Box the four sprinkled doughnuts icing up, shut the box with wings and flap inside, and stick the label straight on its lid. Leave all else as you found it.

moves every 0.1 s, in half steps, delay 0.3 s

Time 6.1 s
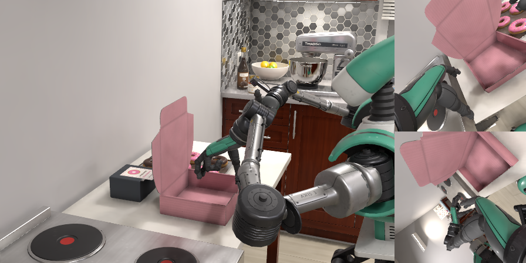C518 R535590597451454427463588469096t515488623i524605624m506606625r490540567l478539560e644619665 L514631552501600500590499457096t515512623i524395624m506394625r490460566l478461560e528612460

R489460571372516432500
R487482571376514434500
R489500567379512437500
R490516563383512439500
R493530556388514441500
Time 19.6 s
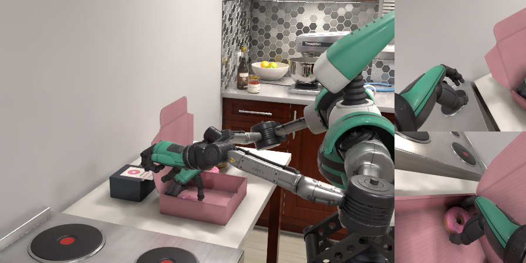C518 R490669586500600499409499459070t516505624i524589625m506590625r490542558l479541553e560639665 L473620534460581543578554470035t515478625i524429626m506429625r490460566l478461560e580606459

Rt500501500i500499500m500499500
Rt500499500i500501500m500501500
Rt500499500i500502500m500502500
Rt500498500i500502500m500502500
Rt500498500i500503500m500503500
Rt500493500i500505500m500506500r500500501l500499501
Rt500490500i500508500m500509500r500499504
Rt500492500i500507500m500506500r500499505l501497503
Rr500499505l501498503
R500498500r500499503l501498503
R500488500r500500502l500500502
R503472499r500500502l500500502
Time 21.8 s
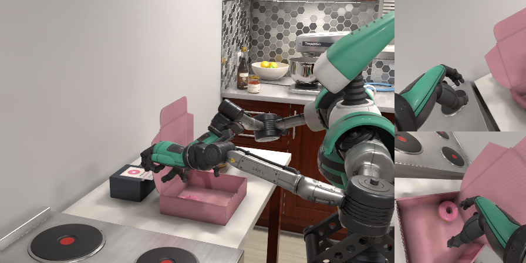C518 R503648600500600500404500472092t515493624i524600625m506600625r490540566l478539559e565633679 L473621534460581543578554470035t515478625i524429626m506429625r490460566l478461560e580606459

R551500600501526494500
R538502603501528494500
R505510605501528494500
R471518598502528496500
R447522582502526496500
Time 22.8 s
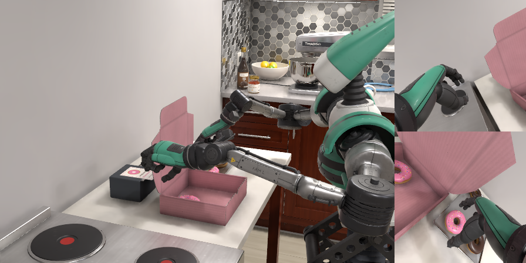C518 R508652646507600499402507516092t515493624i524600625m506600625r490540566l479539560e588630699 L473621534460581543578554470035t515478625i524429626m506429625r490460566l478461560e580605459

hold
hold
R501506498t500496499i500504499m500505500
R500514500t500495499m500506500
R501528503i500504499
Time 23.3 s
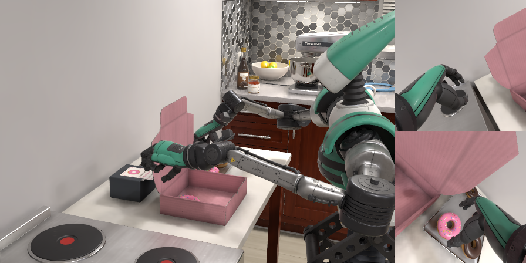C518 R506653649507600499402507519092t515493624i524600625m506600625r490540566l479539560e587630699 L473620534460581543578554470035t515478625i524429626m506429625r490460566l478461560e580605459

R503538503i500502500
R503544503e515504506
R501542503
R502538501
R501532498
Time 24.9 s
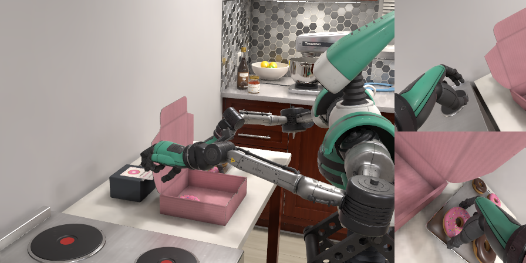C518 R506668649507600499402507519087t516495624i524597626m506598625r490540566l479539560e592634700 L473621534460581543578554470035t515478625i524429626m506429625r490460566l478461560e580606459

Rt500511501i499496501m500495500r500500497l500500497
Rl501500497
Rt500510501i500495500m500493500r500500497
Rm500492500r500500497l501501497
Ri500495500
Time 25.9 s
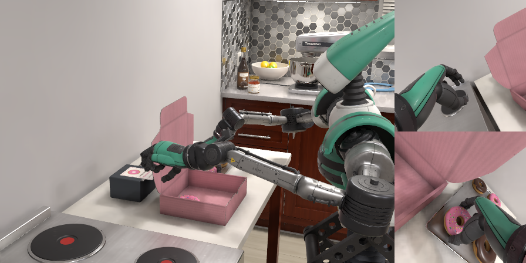C518 R506668649507600499402507519076t515502625i524592625m506593625r490541560l479540554e592634700 L473621534460581543578554470035t515478625i524429626m506429625r490460566l478461560e580606459

R503438512t500506500i500497500m500494500
R514422504500496500500
R532416487500488500500
R539434460499478502500
R535464434498468504500
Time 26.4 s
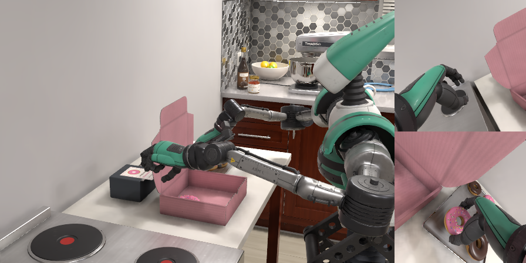C518 R508657651507600499402507518074t515502624i524591625m506592625r490542558l479541552e591630701 L473621534460581543578554470035t515478625i524429626m506429625r490460566l478461560e580606459

R516488413498464504500
R492500403499462502500
R471502400498464504500t501507501i500497501m500494500e436514455
R463502399498464504500
R465502404498466504500
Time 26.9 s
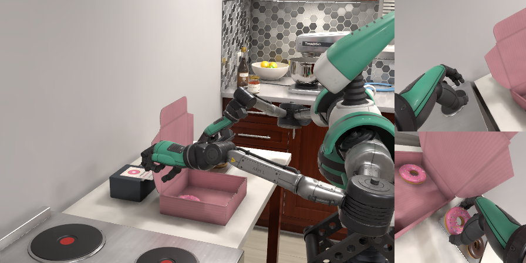C518 R513648634504600500400504491073t515503624i524590625m506591625r490542558l479541552e585630698 L473620534460581542578554470035t515478625i524429626m506429625r490460566l478461560e580606459

R468502412498468504500
R474502430498474506500
R481502453498482504500
R491500476499490502500
hold
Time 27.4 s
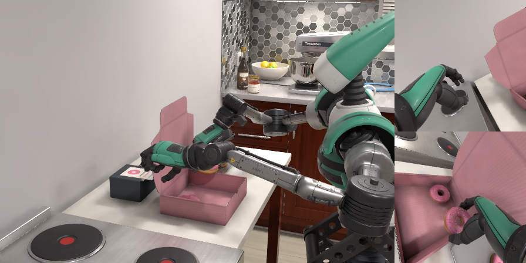C518 R504649611501600500407501463071t516503625i524589626m507590625r490542558l479541552e570633685 L473621534460581542578554470035t515478625i524429626m506429625r490460566l478461560e580606459

R501500498499500502500t499507500
R500500500
hold
R497502501
R497508503
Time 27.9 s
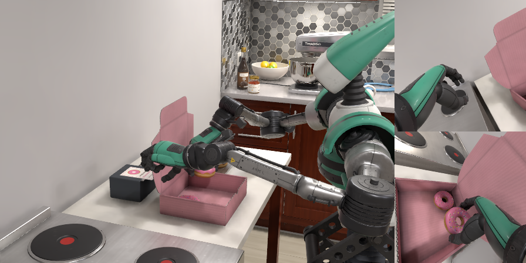C518 R503649608500600500409500459070t516504625i524589626m507590625r490542558l479541552e569633683 L473621534460581543578554470035t515478625i524429626m506429625r490460566l478461560e580606459

R491520505
R486534507
R484544506
R487550505
R491546505
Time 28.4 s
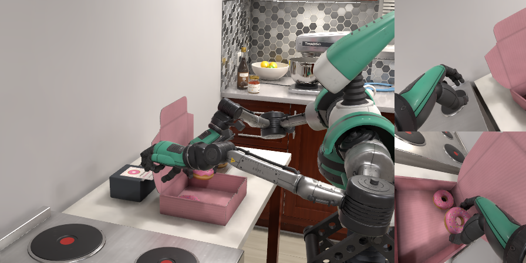C518 R501654609500600500409500459070t515505625i524589626m507590625r490542558l479541552e570635683 L473621534460581543578554470035t515478625i524429626m506429625r490460566l478461560e580606459

R497542501
R500534500
R500530500
R499522502
R500514500
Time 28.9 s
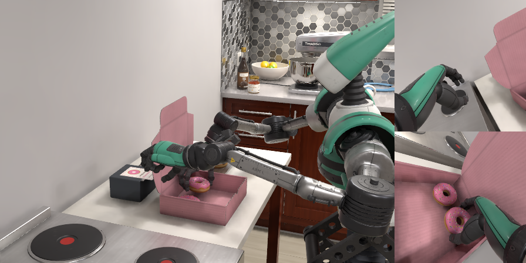C518 R499665609500600500409500459070t515505625i524589626m507590625r490542558l479541552e572639683 L473621534460581543578554470035t515478625i524429626m506429625r490460566l478461560e580606459

R502508501
hold
hold
hold
Rt500502500i500499500m500498500
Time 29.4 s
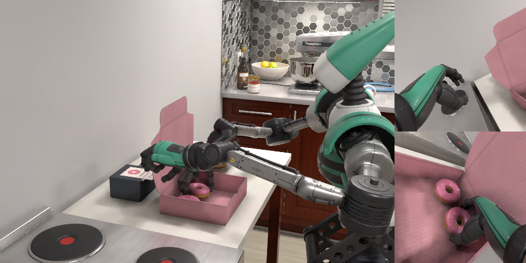C518 R499668609500600500409500459070t515505625i524589626m507590625r490542558l479541552e574640683 L473621534460581543578554470035t515478625i524429626m506429625r490460566l478461560e580606459

Rt500499500i500501500m500500501
Rm500501500
Rt500498500i500502500m500502500
Rt500498500i500503500m500502499
Rt500497500i500503500m500503500
Rt500492500i500506500m500508500r500500502l500499502
Rt500492500i500508500l501498503
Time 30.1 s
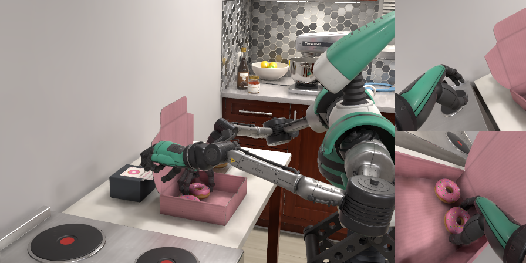C518 R499668609500600500409500459073t515503625i524591626m507592626r490542558l479541552e574640683 L473621534460581543578554470035t515478625i524429626m506429625r490460566l478461560e580606459

Rr500497504l500498505
Rr500497504
R500494500l500500503
R501482498i500500499r500500502
R505462498l501500502
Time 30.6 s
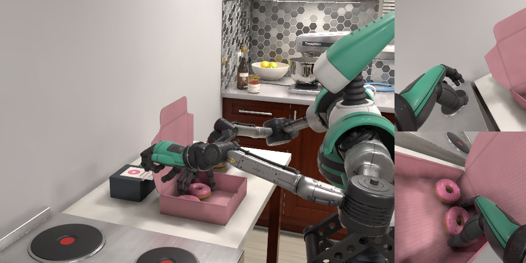C518 R499668609500600500409500459091t515494625i524600626m507600626r490540561l479539556e574640683 L473621534460581543578554470035t515478625i524429626m506429625r490460566l478461560e580606459

R512438497r500501501e487474505
R521422507r500501501
R531418524r500501501
R539438551r500501501
R540464578r500500501
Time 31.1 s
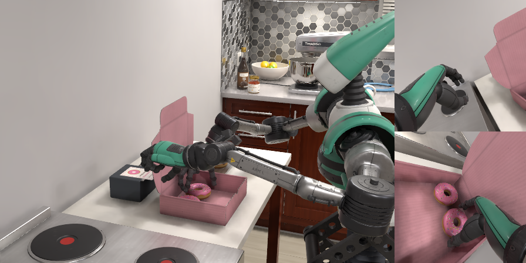C518 R500659609500600500409500459090t515494625i524596627m507600626r490539564l479539559e572636684 L473621534460581543578554470035t515478625i524429626m506429625r490460566l478461560e580606459

R541488598
R540496604
R533498606
R520500606
R499504604500500500500
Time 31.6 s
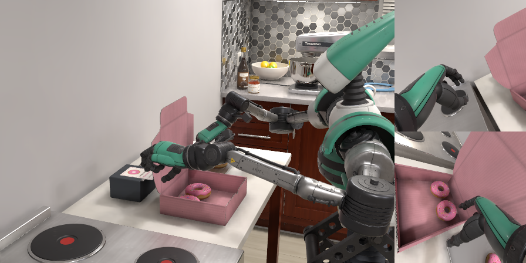C518 R510648626500600500409500459090t515494625i524596627m507600626r490540566l479539560e586631698 L473621534460581543578554470035t515478625i524429626m506429625r490460566l478461560e580606459

R477508603e550470526
R459510600
R447510597
R443512593
R443512591
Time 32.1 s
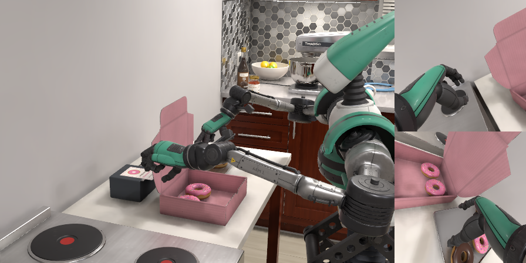C518 R511649653499600500409499459090t515494625i524596627m507600626r490540566l479539560e602624707 L473621534460581543578554470035t515478625i524429626m506429625r490460566l478461560e580606459

R448512586
R453510580
R462508564
R475506544
R486504522
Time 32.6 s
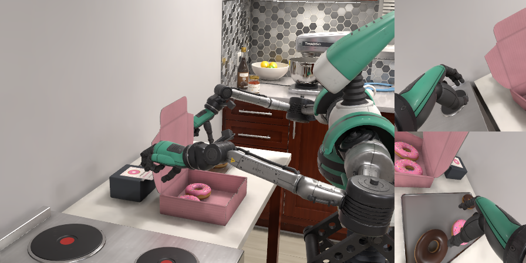C518 R497652676500600499409500459090t515494625i524596627m507600626r490540566l479539560e596625705 L473620534460581542578554470035t515478625i524429626m506429625r490460566l478461560e580606459

R494500508
hold
hold
R500506500t500496499i500508498m500505500
R500514500t500495499i500509498m500506500
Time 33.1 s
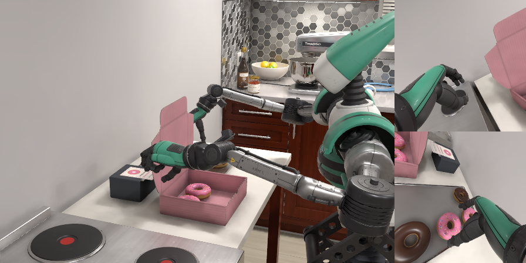C518 R492653685500600500409500459090t515494625i524596627m507600626r490540566l479539560e594626703 L473620534460581543578554470035t515478625i524429626m506429625r490460566l478461560e580606459

R499526502t500495499
R499536502
R500544500
R498542499i500501500
R500538500
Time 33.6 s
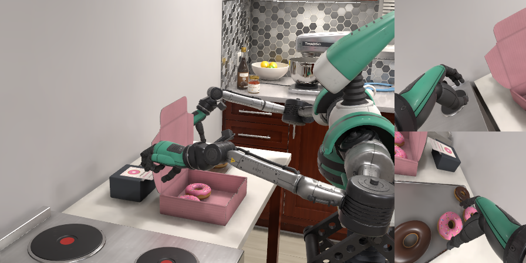C518 R492659685500600500409500459096t515488623i524605624m507606626r490540566l479539560e594627703 L473621534460581543578554470035t515478625i524429626m506429625r490460566l478461560e580606459

R499530502
R502522501
R500512500
hold
hold
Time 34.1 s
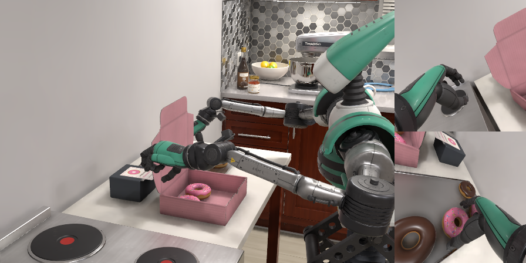C518 R492667685500600500409500459096t515488623i524606624m507606626r490540566l479539560e595630703 L473621534460581543578554470035t515478625i524429626m506429625r490460566l478461560e580606459

hold
Rt500509501i500495501m500495499
Ri500489501m500489499
Rt500508501i500489501m500489500
Rt500505500i500496500m500494500
Rt500502501
Rt500507501i500499500m500498500r500500499l500500499
